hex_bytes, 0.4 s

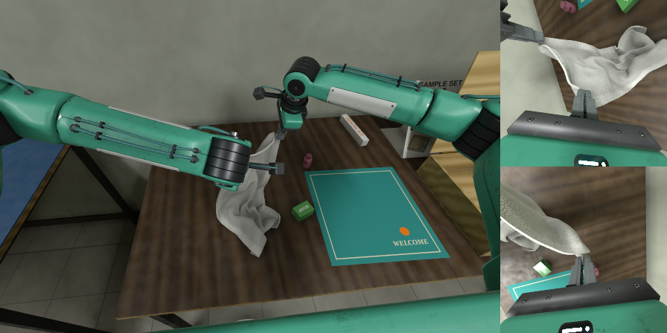R 94 460 533, -12 97 19, -6 -20 98, 4. L -32 445 390, 3 78 63, -30 61 -74, 3. Base. Head -6 49. Camera 687, 0 75 66, 100 0 0

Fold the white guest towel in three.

8AF98449E68286D796FC04FB4C56A58179A6681FFF800800800800800
